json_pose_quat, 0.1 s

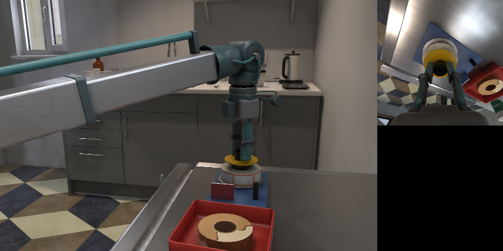R 696 697 95, 0 0 -100, 57 -82 0, 30. Camera 759 -88 346, -23 94 -23, 97 24 -1
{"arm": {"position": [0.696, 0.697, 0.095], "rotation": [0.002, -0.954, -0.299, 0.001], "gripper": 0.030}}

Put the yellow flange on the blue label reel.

{"arm": {"position": [0.696, 0.697, 0.089], "gripper": 0.000}}
